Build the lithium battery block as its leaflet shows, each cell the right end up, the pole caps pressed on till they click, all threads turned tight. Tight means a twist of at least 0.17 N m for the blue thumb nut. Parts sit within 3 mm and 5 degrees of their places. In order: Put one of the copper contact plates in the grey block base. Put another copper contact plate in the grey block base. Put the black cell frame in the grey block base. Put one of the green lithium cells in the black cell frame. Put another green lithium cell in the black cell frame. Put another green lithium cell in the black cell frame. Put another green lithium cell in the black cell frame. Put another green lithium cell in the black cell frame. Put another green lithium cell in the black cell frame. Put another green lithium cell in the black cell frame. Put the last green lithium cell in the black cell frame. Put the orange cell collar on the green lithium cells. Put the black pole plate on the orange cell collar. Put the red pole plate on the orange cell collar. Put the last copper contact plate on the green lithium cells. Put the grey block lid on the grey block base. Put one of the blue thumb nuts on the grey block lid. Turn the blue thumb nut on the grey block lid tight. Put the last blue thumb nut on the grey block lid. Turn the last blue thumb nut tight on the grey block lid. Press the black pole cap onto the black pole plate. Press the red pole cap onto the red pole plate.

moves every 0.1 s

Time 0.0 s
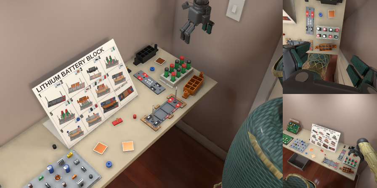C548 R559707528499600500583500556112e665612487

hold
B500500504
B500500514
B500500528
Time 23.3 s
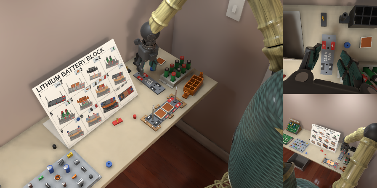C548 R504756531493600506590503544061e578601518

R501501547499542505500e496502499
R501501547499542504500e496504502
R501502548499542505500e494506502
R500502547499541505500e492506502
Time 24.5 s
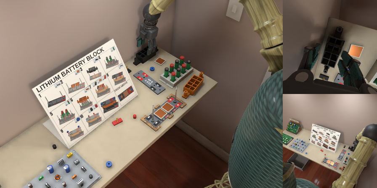C548 R504758571489599511570516431064e573608522

hold
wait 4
R500499499
hold
hold
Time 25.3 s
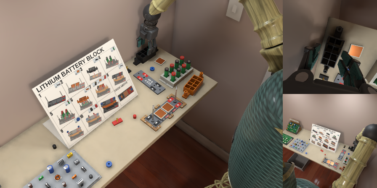C548 R504758571488599511571516431064e573607522

R500499499
hold
R500500499
R500506499
R501513499
R500515499
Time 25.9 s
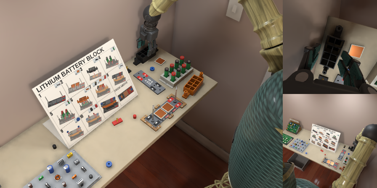C548 R504760571488599511571516431064e572609522

R500513499
R500507499
R500503499
R500501500
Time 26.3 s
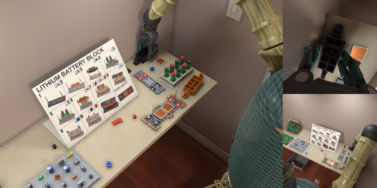C548 R504764571489599511571516431064e570611523

R500501500
R500500500500500500478
hold
hold
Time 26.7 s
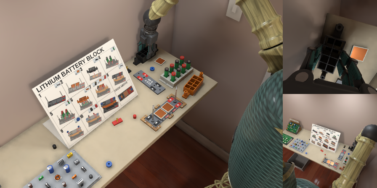C548 R504765571489599511571516431055e570611523

hold
R500498499
R501489497
R501478493
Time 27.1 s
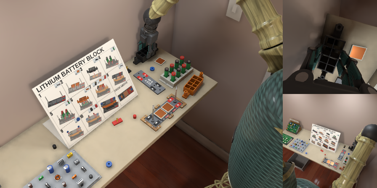C548 R504762570488599511571516431054e570610522

R503474483500500499500
R504477473499500498500e506479481
R505480463e505478477
R507482455498500498500e504476473
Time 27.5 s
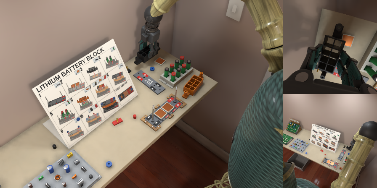C548 R506754560490599510571514431054e573601514

R508482450498500498500e503476470
R508481448498500498500e504476469
R508481448498500498500e505477469
R508482448497500498500
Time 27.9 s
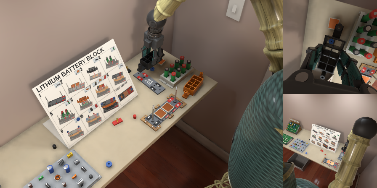C548 R510746538492599508571511430054e575590500

R508482449497500498500
R508482448497500498500
R508482448498500498500
R507482448498500498500e511482470
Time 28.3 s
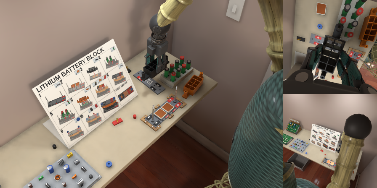C548 R515738514495600505571507430054e578581485

R507482448497500498500
R508482449497500498500
R508482450497500498500
R506483451497499498500
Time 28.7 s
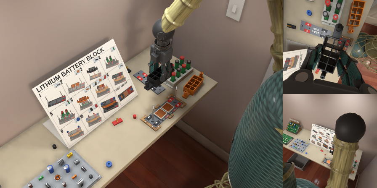C548 R518730492498600502571503430054e584574472

R505488458498499498500e512491480
R505494467498500499500
R504505477498500499500
R501513485
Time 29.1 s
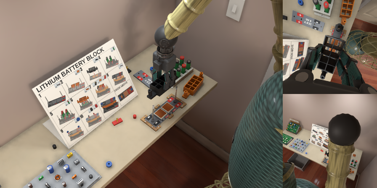C548 R521728480499600501572501430054e587571464

R499514493
R500508498
R501502499
hold
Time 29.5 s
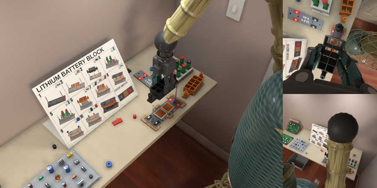C548 R521733478499600500572500430054e583573464

hold
R499500500
hold
hold
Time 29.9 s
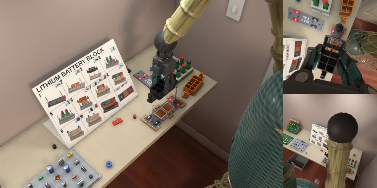C548 R521733478499600500572500430054e583573464

hold
hold
R503501496502500502500
R506501493505500504500
R508501491506500506500
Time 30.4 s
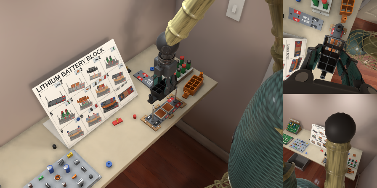C548 R522733477496600503572505430054e583572460

R508501491506500506500
R506504494504500504500
R503505498502500502500
R502507499
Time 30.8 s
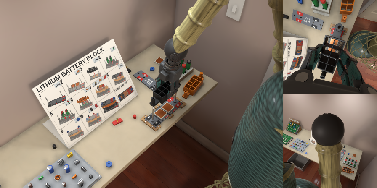C548 R524735474490599509571514431054e583571451

R501506500
R500505500
R500504499
hold
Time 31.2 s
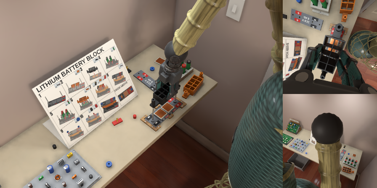C548 R524737474490599509571514431054e580572451

hold
hold
R500507500
R500513500
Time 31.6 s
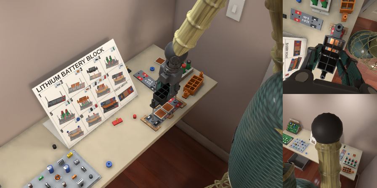C548 R524738474490599509571514431054e579573451

R500512500
R500506500
R501502499
hold
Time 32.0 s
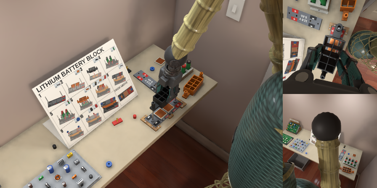C548 R525742474490599509571514431054e575575452

hold
hold
R500510500
R500522500
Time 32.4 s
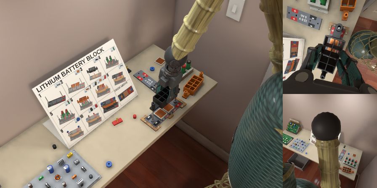C548 R525744474490599509571514431054e573576452

R499532500
R500534500
R501529500
R501521500
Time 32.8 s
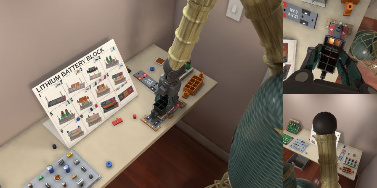C548 R524757474490599509571513431054e559584454

R500512499
R500506499
R500502500
R500501500500500500510
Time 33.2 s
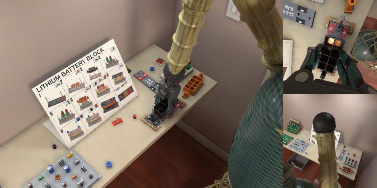C548 R524761474490599509571514431054e555587454

hold
hold
hold
R501498500
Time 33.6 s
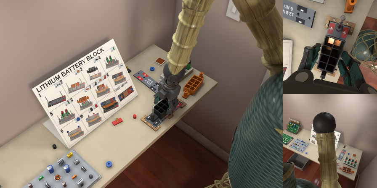C548 R524761474490599509571514431065e555587455

R501488500
R500477500
R500464501
R501457504500500500495e545472500
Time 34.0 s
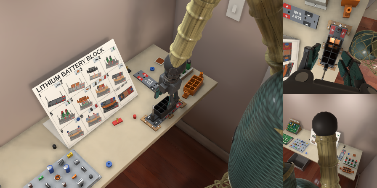C548 R524750475490599509571514431064e564581453

R502459515499500499500e547475512
R503467527499500498489e539484523
R503483538498500498500e525494533
R503496545497500497493
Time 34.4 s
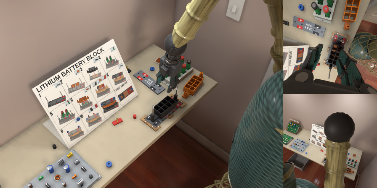C548 R525738485491599508571512431052e581573462

R505507548497500497500
R505511550498500497493
R505513550498500497500
R505513549498500497494e501516544
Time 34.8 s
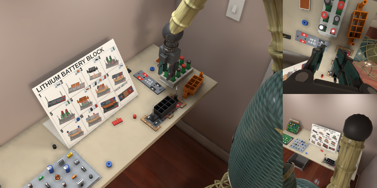C548 R527742509496600502572504431035e582578482

R505512548499500497500e503516541
R505511544499500498497e503515534
R504509533499500498500e501512525
R502506523
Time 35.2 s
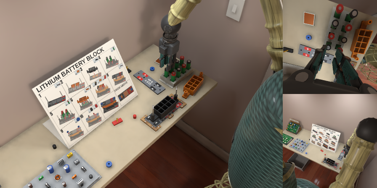C548 R529747526499600500572500431028e584585498

R501503513500500499500
R501502506
hold
hold
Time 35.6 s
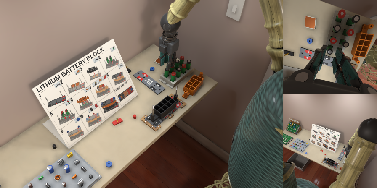C548 R529747528500600500572500430028e584586501

hold
R500500500
hold
hold
hold
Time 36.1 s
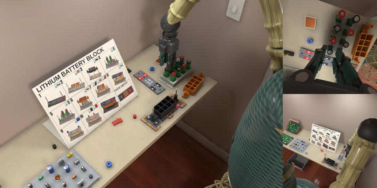C548 R529748528500600500572500430028e584586501

R500507499
R500514500
R499515500
R499512500
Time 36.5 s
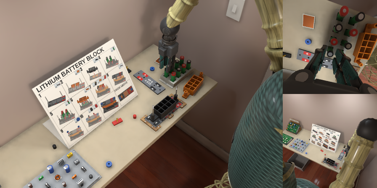C548 R529752529500600500572500430028e580589502

R500507499
R501503499
hold
R500501500
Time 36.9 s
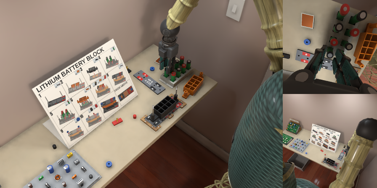C548 R529754528500600500572500430028e579590503

R500501500500500500480
hold
hold
R500499499
hold
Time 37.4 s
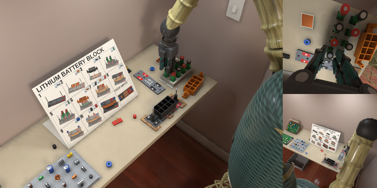C548 R529754528500600500572500430027e579590503

hold
hold
hold
R500498500
R500488500
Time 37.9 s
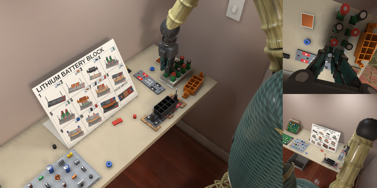C548 R529754528500600500572500430017e579590503

R500476499e517486492
R499463496e525480486
R498456490e528477479
R496458479e523477473
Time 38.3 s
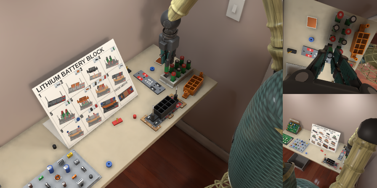C548 R529743527500600500572500430017e588582497

R494467467e515480469
R493481457e503485468
R492492452e495490470
R491498449e490492471
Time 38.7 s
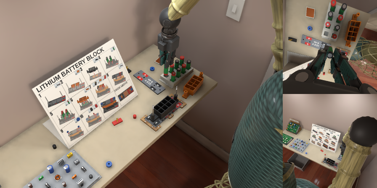C548 R526730510500600500572500430017e591575483

R491501447e489494471
R492502447e489496471
R492502447e490497471
R491501449e490497473
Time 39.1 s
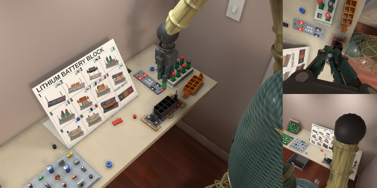C548 R523731487500600501572500431017e586573468

R492502452e491498474
R493505459e490501479
R494508467e488503485
R496514478499501500500e484506493
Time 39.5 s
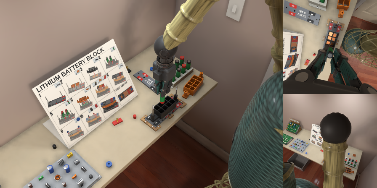C548 R520733469500600501572500431017e581572457

R498518488e482508499
R499515495
R500508499
hold
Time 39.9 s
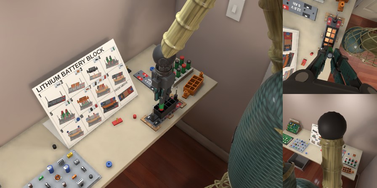C548 R520739466500600500571499430017e575575457

hold
hold
hold
hold
R500505499
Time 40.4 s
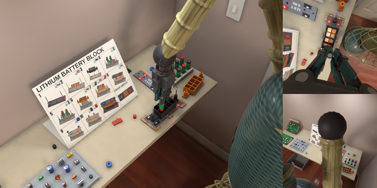C548 R520739466500600500571500430017e575575457

R500509499
R499509499
R500506500
R501504500
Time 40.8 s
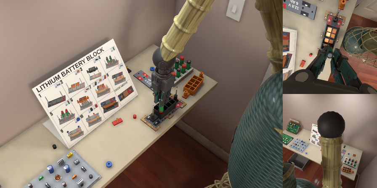C548 R520743466500600500571500430017e572577457

R500503500
R500502499
R500501499
hold
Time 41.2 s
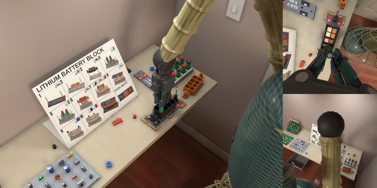C548 R520744466500600500571500430017e571578457

hold
hold
R500508500
R500516500
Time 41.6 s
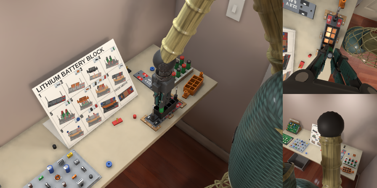C548 R520745466500600500571500430017e569578458

R500518500
R500515500
R500509499
R500505499
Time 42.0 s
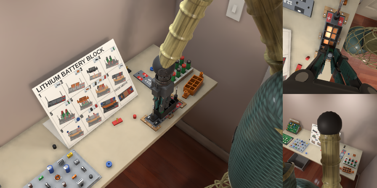C548 R520752466500600500571500430017e563582458

hold
R500501500500500500510
R500501500500500500509
R500500500
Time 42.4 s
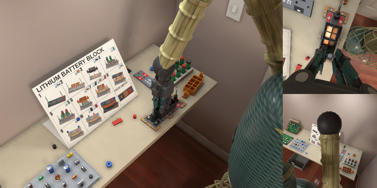C548 R520752466500600500571500430026e562583458

hold
R500497500
R500488500
R501478502e523487502
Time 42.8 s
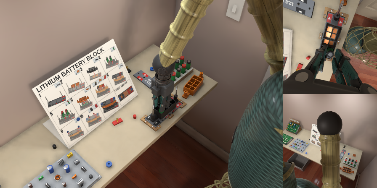C548 R520749466500600500571500430026e565581458

R505470509e532483506
R508469518
R511478528
R514490535
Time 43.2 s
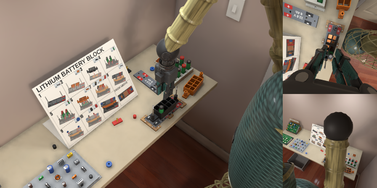C548 R524738475500600500571500430026e578575462

R516498542
R518501547e515501532
R520502548
R521502549
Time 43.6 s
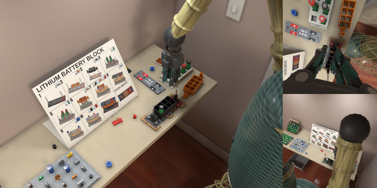C548 R530738493500600499571499430026e585575476

R520502549501499500500
R519502548e516505529
R519503547e516505528
R518503545501500499503e514506525
